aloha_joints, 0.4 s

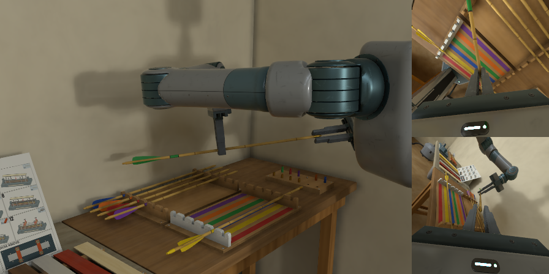R joints 13 16 4 117 92 -79 -91, 540 -95 249, 24 97 -10, 72 -11 68, 20. L joints 86 40 -85 92 95 -94 -52, 621 227 209, -14 -7 -99, 96 -26 -12, 7. Torso joints 824. Base. Camera -620 803 581, 90 -38 -23, -39 -92 0
[1.496, 0.694, -1.487, 1.603, 1.665, -1.642, -0.913, 0.06, 0.229, 0.281, 0.061, 2.036, 1.611, -1.379, -1.593, 0.15, 0.824, 0.000, 0.000, 0.000]

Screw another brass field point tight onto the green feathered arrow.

[1.504, 0.607, -1.511, 1.433, 1.751, -1.773, -0.985, 0.00, 0.231, 0.263, 0.075, 2.032, 1.608, -1.401, -2.656, 0.15, 0.824, 0.000, 0.000, 0.000]
